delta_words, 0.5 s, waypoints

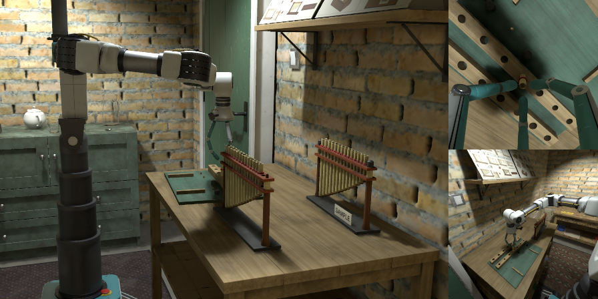R -4 417 1880, 0 100 0, -48 0 88, 23, tips 0 -18 199, 16 9 199, -15 9 199. Base. Camera 1333, 0 20 98, 100 -1 0

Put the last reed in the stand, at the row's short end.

R down 33 tipaway 0 close 1t500500500i500501499m500500500 B500500500
